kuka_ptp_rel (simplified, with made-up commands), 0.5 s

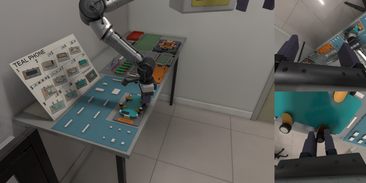R joints 44 72 -100 116 46 -52 -25, 275 -377 850, 0 0 -100, -100 6 0, 20. L joints 99 8 -82 96 100 -99 90, 444 -66 1290, 0 0 -100, 0 -100 0, 94. Torso joints 491. Base. Camera 1007 -599 1413, -80 20 -56, 24 97 0

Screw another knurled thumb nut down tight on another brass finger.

R: PTP_REL {A1 2.43, A2 -1.54, A3 -2.32, A4 0.35, A5 -0.84, A6 -0.56, A7 2.82}
R: GRIP(20.3)
L: PTP_REL {A1 0.08, A2 0.12, A3 0.02, A4 -0.05, A5 0.02, A6 -0.11, A7 -0.16}
